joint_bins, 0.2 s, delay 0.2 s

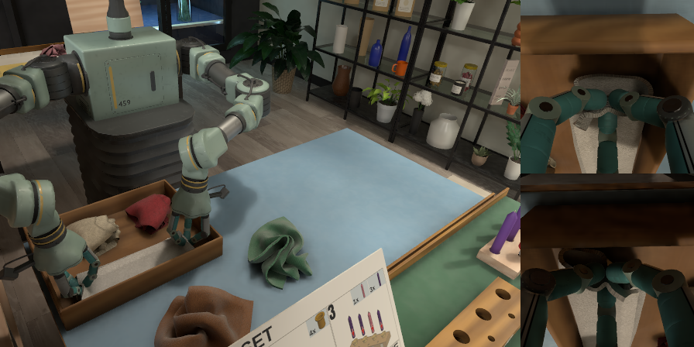R joints 91 53 -97 83 -108 94 31, 545 -339 41, 0 17 -99, -86 50 9, 5, tips 0 -11 144, 8 3 144, -10 5 144. L joints 89 2 -95 69 -113 90 70, 545 -89 40, 0 -17 -99, 87 49 -8, 4, tips 0 10 144, 8 -5 144, -9 -5 144. Torso joints 284. Base. Camera 1206 -419 712, -65 54 -54, 61 79 6

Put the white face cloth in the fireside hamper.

126 128 128 128 128 126 129 0 128 128 128 128 128 128 128 128 128 126 129 127 128 127 126 128 0 128 128 128 128 128 128 128 128 128 128 128 128 128
